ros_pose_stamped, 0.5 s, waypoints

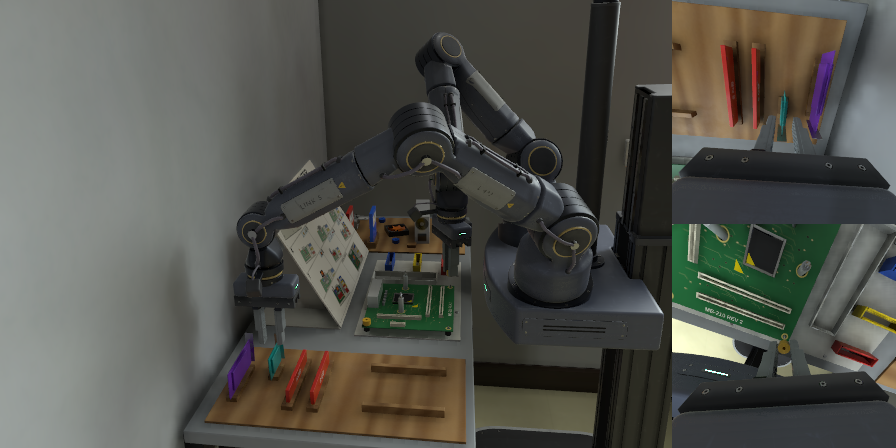R 255 -22 62, 0 1 -100, 43 -90 0, 17. L 581 344 83, 0 -1 -100, 100 -2 0, 24. Base. Camera 257 1326 679, 18 -92 -35, -98 -17 -5
right_pose: {position: {x: 0.2547, y: -0.0221, z: 0.0622}, orientation: {x: -0.975, y: -0.222, z: -0.002, w: 0.003}}
right_gripper: {position: 0.0169}
left_pose: {position: {x: 0.5806, y: 0.3443, z: 0.0826}, orientation: {x: 0.712, y: 0.702, z: -0.002, w: 0.002}}
left_gripper: {position: 0.0235}
base: {forward: 0.0000, left: 0.0000, turn_left: 0.000}

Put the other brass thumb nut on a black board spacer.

right_pose: {position: {x: 0.2553, y: -0.0224, z: 0.0559}, orientation: {x: -0.975, y: -0.221, z: -0.002, w: 0.003}}
right_gripper: {position: 0.0112}
left_pose: {position: {x: 0.5807, y: 0.3441, z: 0.0825}, orientation: {x: 0.712, y: 0.702, z: -0.002, w: 0.001}}
